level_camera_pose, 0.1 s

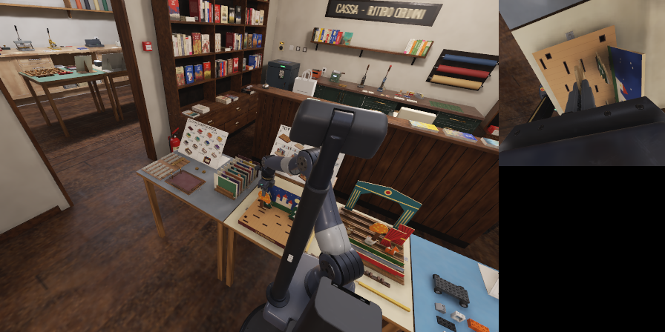R 157 818 879, 0 100 0, 52 0 85, 3. Base. Camera 972, 5 58 81, 100 -9 0
R539704470500600500552500585003 B500500500

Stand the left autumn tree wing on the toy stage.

R539705470500600500552500585000
